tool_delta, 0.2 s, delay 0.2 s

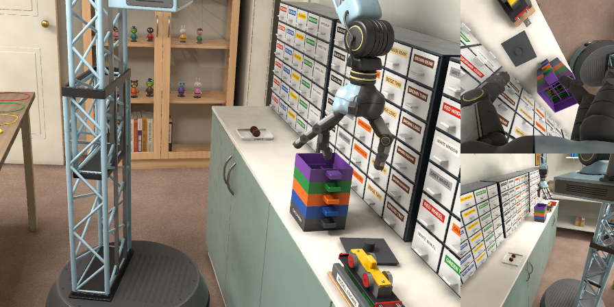R 316 437 1201, -1 100 -2, -90 0 43, 100, tips 0 -68 176, 30 125 156, 0 56 178, -30 125 157. Camera 674, 2 35 94, 100 -6 0

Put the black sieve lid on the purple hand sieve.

R507451556507524451470t500514500i500500500m500482500r500500500
